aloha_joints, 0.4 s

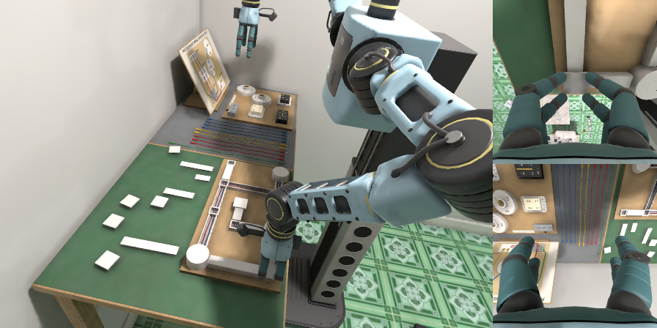R joints -18 128 26 121 -56 75 131, 391 -264 361, 0 0 -100, 0 100 0, 112, tips 19 -66 131, 19 66 131, -19 66 131, -19 -66 131. L joints 49 104 -105 134 -128 46 -47, 199 381 55, 0 0 -100, -2 -100 0, 25, tips 19 22 131, 19 -20 131, -19 -20 131, -19 20 131. Torso joints 812. Base. Camera 261 776 658, 6 -79 -62, -98 -15 10
[0.852, 1.811, -1.833, 2.330, -2.238, 0.800, -0.821, 0.23, 0.019, 0.022, 0.131, 0.019, -0.020, 0.131, -0.019, -0.020, 0.131, -0.019, 0.020, 0.131, -0.309, 2.242, 0.456, 2.109, -0.981, 1.311, 2.290, 1.00, 0.019, -0.066, 0.131, 0.019, 0.066, 0.131, -0.019, 0.066, 0.131, -0.019, -0.066, 0.131, 0.812, 0.000, 0.000, 0.000]

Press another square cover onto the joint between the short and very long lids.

[0.842, 1.775, -1.850, 2.300, -2.267, 0.781, -0.793, 0.12, 0.019, 0.015, 0.130, 0.019, -0.011, 0.129, -0.019, -0.012, 0.128, -0.019, 0.011, 0.129, -0.310, 2.244, 0.457, 2.108, -0.980, 1.311, 2.290, 1.00, 0.019, -0.066, 0.131, 0.019, 0.066, 0.131, -0.019, 0.066, 0.131, -0.019, -0.066, 0.131, 0.812, 0.000, 0.000, 0.000]
